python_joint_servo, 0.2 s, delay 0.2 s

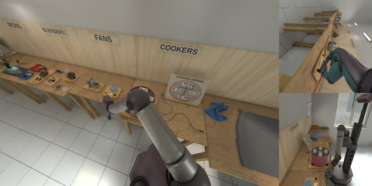R joints -64 66 14 78 34 -32 -96, 333 658 63, 75 19 -64, -20 98 6, 0, tips 18 35 106, 19 56 108, 7 43 64, -10 40 57, -21 40 52. Torso joints 697. Base. Camera 9 191 795, 56 28 -78, 45 -89 0
arm.servo_j([-1.123, 1.151, 0.248, 1.362, 0.592, -0.561, -1.681])
arm.gripper.move(0.000)
arm.move_thumb(0.018, 0.035, 0.106)
arm.move_index(0.019, 0.056, 0.108)
arm.move_middle(0.007, 0.043, 0.064)
arm.move_ring(-0.010, 0.040, 0.057)
arm.move_little(-0.021, 0.040, 0.052)
torso.move(0.697)
base.move(0.000, 0.000, 0.000)

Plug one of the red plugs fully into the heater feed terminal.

arm.servo_j([-1.098, 0.872, 0.229, 1.533, 0.598, -0.535, -1.765])
arm.move_thumb(0.018, 0.039, 0.104)
arm.move_index(0.020, 0.051, 0.105)
arm.move_middle(0.007, 0.044, 0.063)
arm.move_ring(-0.011, 0.042, 0.056)
arm.move_little(-0.021, 0.041, 0.051)
